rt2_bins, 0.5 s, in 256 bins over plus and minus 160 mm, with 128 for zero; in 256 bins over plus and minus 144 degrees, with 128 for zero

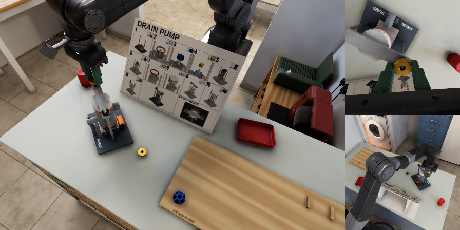R 664 -241 205, 0 0 -100, -5 -100 0, 29. Base. Camera 962 153 646, -55 -22 -80, -48 88 9

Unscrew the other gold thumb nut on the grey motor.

0 128 128 128 128 128 128 212 128 128 128
